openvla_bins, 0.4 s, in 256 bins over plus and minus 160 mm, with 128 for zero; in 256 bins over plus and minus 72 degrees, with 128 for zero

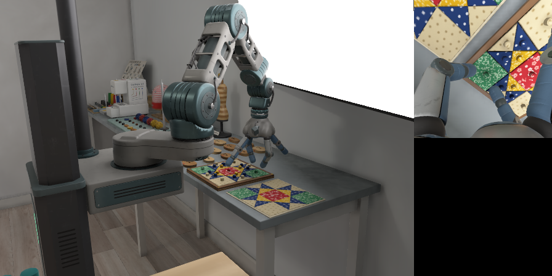R 180 81 1307, 1 96 27, -49 -23 84, 37, tips 0 -28 157, 123 0 139, 0 28 157, -124 0 139. Base. Camera 465, -3 -97 -24

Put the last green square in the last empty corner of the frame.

127 120 126 128 128 128 68 128 123 128 128 128 128 128 133 128 128 128 128 128 128 128
